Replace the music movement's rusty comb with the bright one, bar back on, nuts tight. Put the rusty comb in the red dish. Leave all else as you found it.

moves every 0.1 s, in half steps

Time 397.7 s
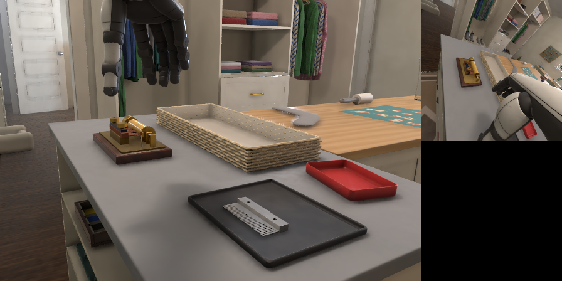C516 R467516411500600501529500596136t521485675i530648677m506649678r482650673l460647646e378466320

R500502500
Ri499500500m500498500
Ri497500500m500473498r500485502l500497502
Ri494500500m501437479r501441491l502469509
Ri493500499m502424446r502417458l509424494
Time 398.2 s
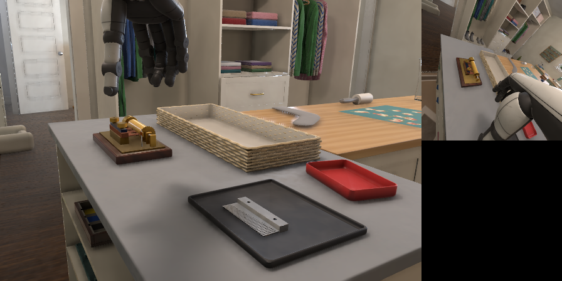C516 R467516411500600500529500596117t521484675i525648677m506599665r483606670l462625654e379466320

Rm503446440r503431425l510415454
Rm502478458r502470436l506447436
Rm501495484r501495467l501486451
Rm500499491r501500492l500500482
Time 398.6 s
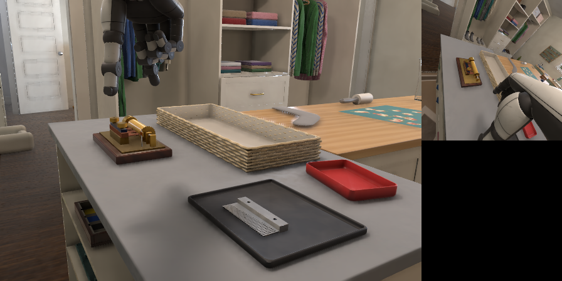C516 R467516411500600501529500596097t521484675i522643678m509562612r485557597l469554593e379466320

Ri500501500m500500493r501500497l501502492
R499502504t500506501i500496500m500500495
R499502512500504500500t500511501i500490500
R499502519500506500500t500513501i500488500
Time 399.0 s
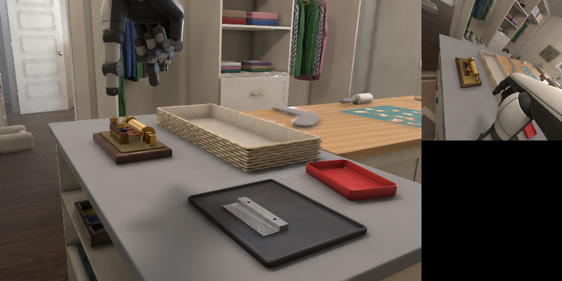C516 R467516412500600500531500595084t522493676i522635678m509562605r486557594l470556585e379466320

R497502525500506500500t500513500i500489500
R496502531500508500500t500512500i500488500
R497502537501510498500t500512500i500488500
R496502541501510498500t500513500i500489500
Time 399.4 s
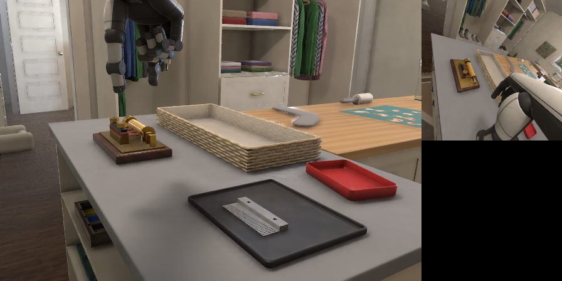C516 R467516420500600500537500593061t522509677i522620678m509562605r486557594l470556585e382466320

R497502544501510498500t500512500i500489500
R496502548500512500500t500511500i500488500
R495502550502514501500t500510500i500488500
R494504551503514499500t500510500i500488500
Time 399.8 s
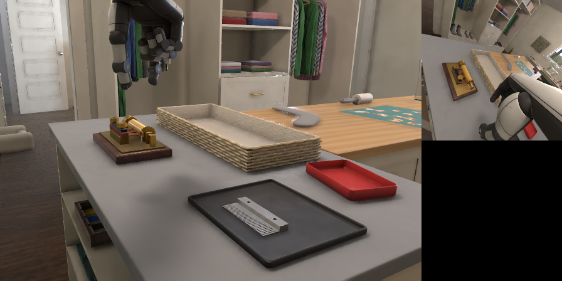C516 R466516430499600500546501589039t522523677i522605678m509562605r486557594l470556585e387465323

R492502550501512498500t500510500i500495500
R489502551501514498500t500509500i499496500
R485502550503514499500t500501500i500495499r500500499l500500499
R482502548503514499500t499500500i500498500
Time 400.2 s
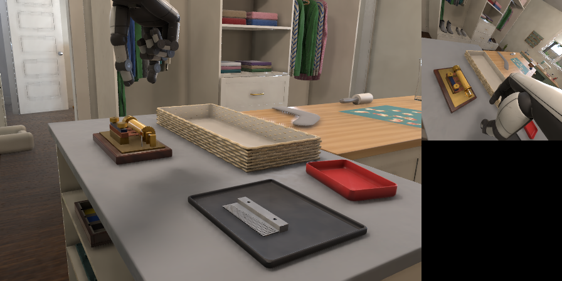C516 R463516442499600500555500583028t521531677i522598678m509561605r486557594l470556585e392464326

R478500546501514498500t500501500i500498500
R475502543501514498500t500507499i500495499m500500499r500500499l500500499
R472502541500512500500t500503500i499500500m500500501r500500501l501500500
R468504539500512500500m500500501
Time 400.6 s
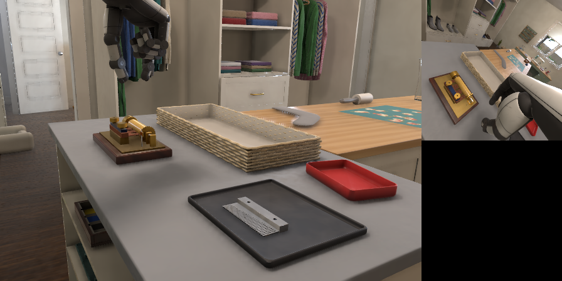C516 R459516450500600500563500578023t521535676i522596678m509561605r486557593l470556584e395464331

R466504539501514498500
R467506538503514499500
R467510538502514501500
R471518536500514500500
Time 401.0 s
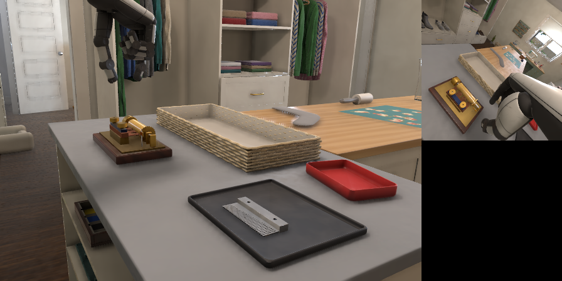C516 R451517459500600500571500570025t521534677i521599678m509561606r486557594l470556584e397464336

R475526533500514500500
R477534533500514500500
R482538529500514500500
R487542523500514500500
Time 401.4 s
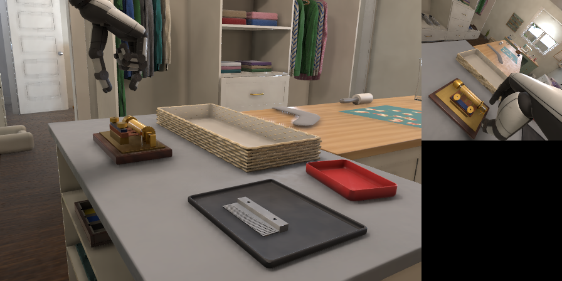C516 R446525468500600500579500561025t521534677i521599678m509561606r486557594l470556584e398465343

R489544519500512500500
R491542516502512501500
R494536513502510501500
R495530511500508500500
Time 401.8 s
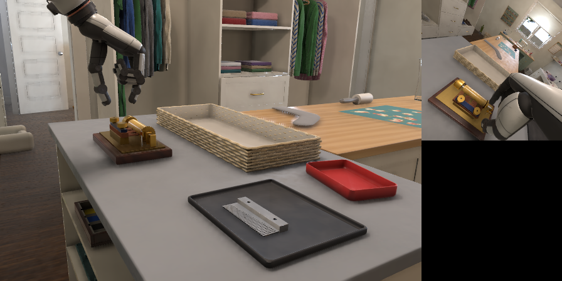C516 R445532471500600500584500554025t521534677i521599678m509561606r486557594l470556584e398465348

R495528511500506500500
R497524508500506500500
R498518503500506500500
R498512503
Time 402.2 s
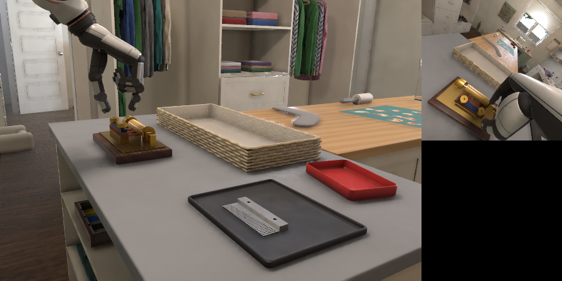C516 R444537473500600500587500550025t521534677i521599678m509561606r486557594l470556584e399466352

hold
hold
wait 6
R501502496
hold
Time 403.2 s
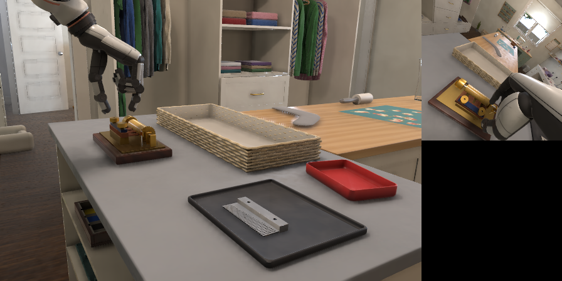C516 R444538474500600500587500550025t521534677i521599678m509561606r486557594l470556584e399466352

hold
R502502497
R507508493503500495500
R510516490506500492500
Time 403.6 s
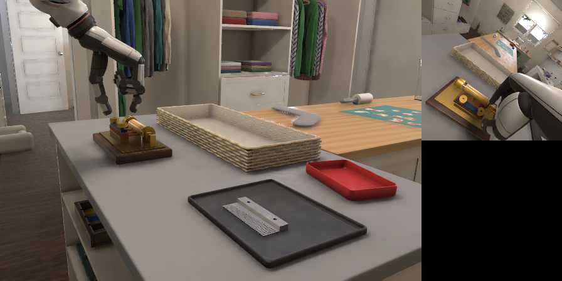C516 R445539473502600501587497550025t521534677i521599678m509561606r486557594l470556584e399466351

R507526490508500488500
R503536492506502487500
R499536494505502489500
R499530497505500493500
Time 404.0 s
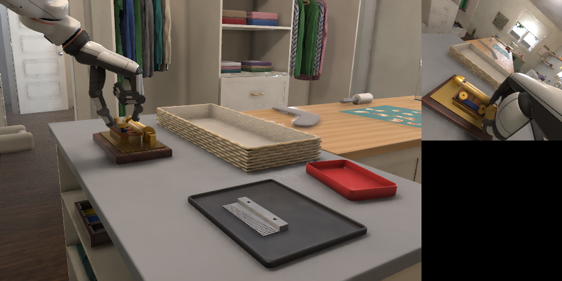C516 R446545472510599505587488549025t521534677i521599678m509561606r486557594l470556584e398466349

R499524497
R499522497
R501512498
hold
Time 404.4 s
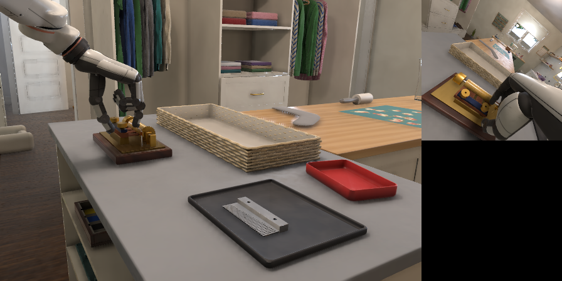C516 R446549472511599506586488549025t521534677i521599678m509561606r486557594l470556584e398466349

hold
hold
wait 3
R484504489
R468508483
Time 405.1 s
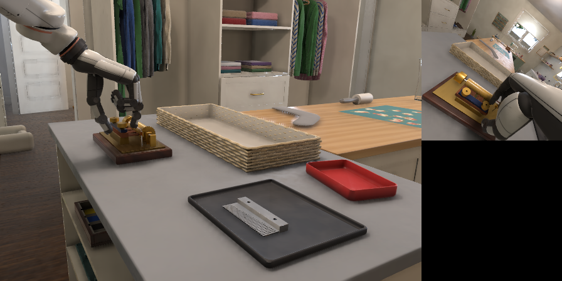C516 R444549471510599506587488549025t521534677i521599678m509561606r486557594l470556584e397465348

R473506493
R486504510
R489502519
R484502520i501496499
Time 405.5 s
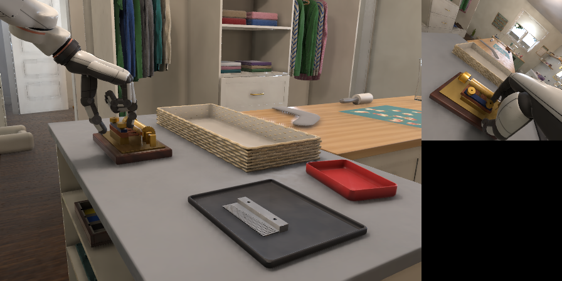C516 R441550473511599506587488548028t521534677i520604679m509562606r486557594l470556584e397466349

R480500518i501494499
R485500519i501492499
R524496529i501490498
R564492537i501490498
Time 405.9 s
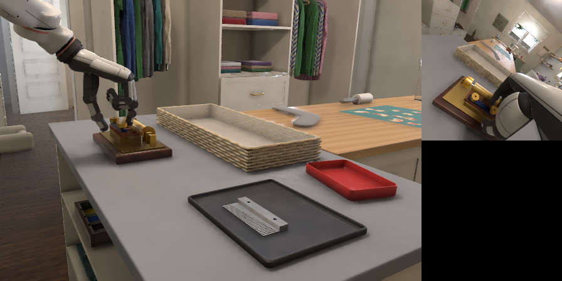C516 R440549478511599506587488549025t521533677i521599678m509561606r486557594l470556584e397467354

R558492518i500498500
R527498489i500502501
R514498476
R518500474t497505499
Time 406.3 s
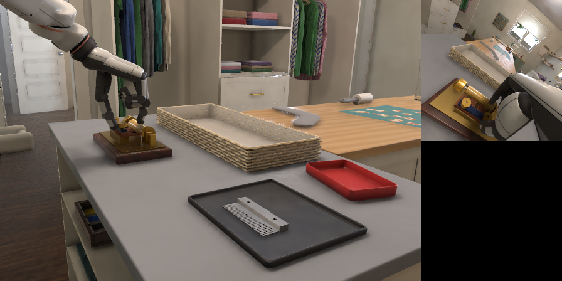C516 R448548478510599506587488549030t524528677i522599678m509561606r486557594l470556584e399467355

R523500477t496507499
R519502479t496509499
R477508470t498509499
R434512462t500506499
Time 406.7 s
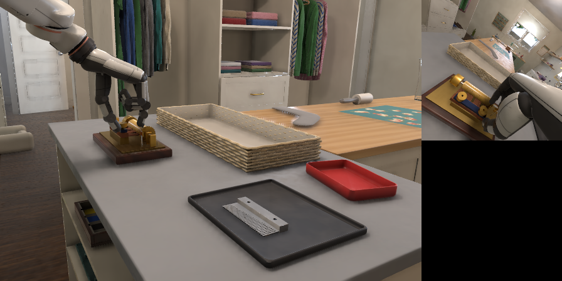C516 R447549472510599506587488549022t519537676i522599678m509561606r486557594l470556584e398466350

R442508479t501500500i499500500
R474504506t501497500
R486504520t502496501
R484502520
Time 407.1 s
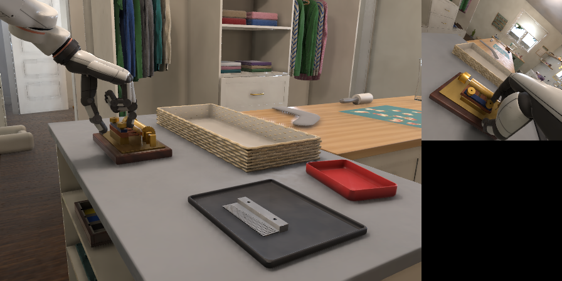C516 R441549473511599506587487548027t521534677i520604679m509562606r486557594l470556584e397466349

R480502518t501499500i501495499
R485502519i501492499
R526496530i502490499
R564490537i501490498
